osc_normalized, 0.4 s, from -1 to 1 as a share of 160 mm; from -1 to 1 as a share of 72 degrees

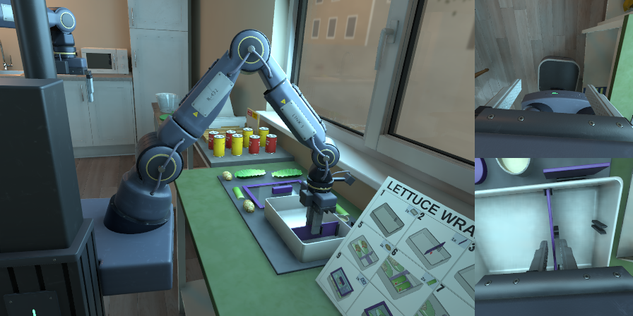R 9 -619 55, 0 0 -100, -99 -13 0, 20. L 368 82 344, 0 0 -100, 0 -100 0, 110. Base. Camera -677 -254 530, 92 -18 -35, -18 -98 5

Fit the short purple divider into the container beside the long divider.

[-0.021, -0.109, 0.323, 0.001, 0.001, -0.203, 0.87, 0.000, 0.003, 0.000, 0.000, 0.000, 0.000, -1.00, 0.000, 0.000, 0.000]
